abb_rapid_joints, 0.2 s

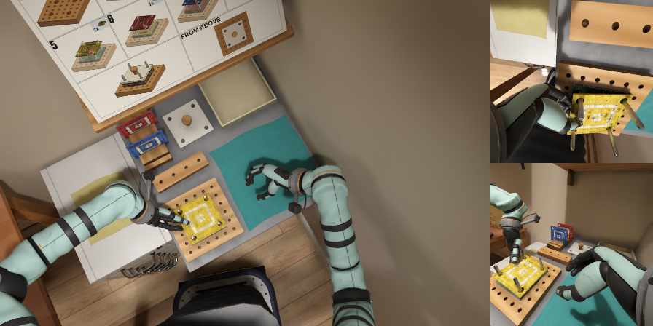R joints 15 18 5 109 94 -103 38, 429 -161 135, -25 59 -77, 92 39 0, 30, tips 13 18 105, 18 60 105, 4 61 105. L joints 61 42 -79 87 128 -72 142, 387 34 60, -37 -87 -32, 14 -40 91, 9, tips 12 -29 104, 21 -49 105, 4 -51 105. Torso joints 289. Base. Camera 275 -95 1147, 22 -5 -97, -19 -98 1
T_ROB_R: MoveAbsJ [14.9,17.8,4.8,108.6,93.6,-103.2,38.5], vmax, fine, tool0;
T_ROB_R: g_MoveTo 29.8;
T_ROB_R: Set_thumb [12.8,18.2,104.6];
T_ROB_R: Set_index [17.7,60.3,104.9];
T_ROB_R: Set_middle [3.7,60.9,104.9];
T_ROB_L: MoveAbsJ [61.3,41.5,-78.9,87.0,127.7,-72.5,141.5], vmax, fine, tool0;
T_ROB_L: g_MoveTo 8.9;
T_ROB_L: Set_thumb [11.8,-28.7,104.3];
T_ROB_L: Set_index [20.7,-49.1,105.4];
T_ROB_L: Set_middle [4.3,-51.4,105.4];
Set_torso [288.8];
Set_base [0.0,0.0,0.0];

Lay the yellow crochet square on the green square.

T_ROB_R: MoveAbsJ [14.9,17.8,4.8,108.6,93.6,-103.1,38.4], vmax, fine, tool0;
T_ROB_R: g_MoveTo 30.3;
T_ROB_R: Set_thumb [12.9,18.3,104.7];
T_ROB_R: Set_index [17.7,60.6,104.9];
T_ROB_R: Set_middle [3.7,60.9,104.8];
T_ROB_L: MoveAbsJ [61.3,41.5,-78.9,87.0,127.7,-72.4,141.6], vmax, fine, tool0;
T_ROB_L: g_MoveTo 14.9;
T_ROB_L: Set_thumb [12.8,-25.8,104.3];
T_ROB_L: Set_index [19.7,-53.1,105.4];
T_ROB_L: Set_middle [4.8,-54.0,105.4];
